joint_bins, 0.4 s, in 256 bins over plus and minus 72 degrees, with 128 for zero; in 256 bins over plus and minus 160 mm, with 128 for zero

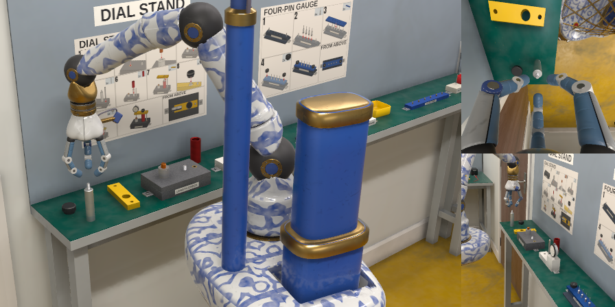R joints -61 23 -15 100 7 59 -119, 357 343 144, -1 0 -100, -95 30 0, 34, tips 0 -25 146, 22 12 147, -21 12 146. Torso joints 475. Base. Camera -1149 717 895, 81 -41 -42, -44 -90 2

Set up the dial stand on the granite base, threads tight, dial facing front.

126 130 126 130 130 125 125 60 128 128 128 128 128 128 128 128 128 128 128 128 128
